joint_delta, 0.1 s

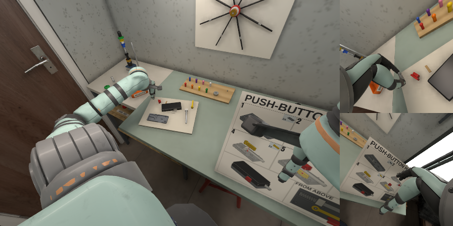R joints 125 36 -78 128 -134 111 -97, 342 30 294, 0 0 -100, 100 0 0, 81, tips 13 -10 103, 18 89 104, 3 90 105. L joints -11 59 21 102 59 -83 71, 375 609 51, 0 0 -100, -68 -74 0, 12, tips 13 -22 104, 13 -55 105, 5 -37 55. Torso joints 226. Camera 119 67 567, 35 56 -75, 77 -63 -11

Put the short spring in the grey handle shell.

R501500501500501501499500 L434507539514579615269488t501488496i502513496m500500499
